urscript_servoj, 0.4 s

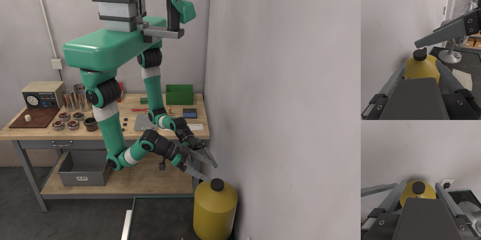R joints 12 -1 143 -160 82 166, 408 -207 334, 87 15 -47, 17 -99 0, 80. L joints -42 6 110 0 -45 -1, 387 -145 282, 70 -63 -33, -67 -74 0, 80. Torso joints 552. Base. Camera 533 -894 1002, -27 80 -54, 95 33 1
servoj([0.2158, -0.0174, 2.4886, -2.8005, 1.4261, 2.9030]) # right
rq_move(0) # right
servoj([-0.7255, 0.0964, 1.9222, 0.0070, -0.7794, -0.0119]) # left
rq_move(0) # left
set_torso([0.552])
set_base([0.000, 0.000, 0.0000])

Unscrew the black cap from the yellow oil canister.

servoj([0.1821, -0.0690, 2.2781, -2.7871, 1.1756, 2.8191]) # right
servoj([-0.7105, 0.1814, 1.7126, 0.0292, -0.7539, -0.0302]) # left
set_base([0.000, 0.000, -0.0001])
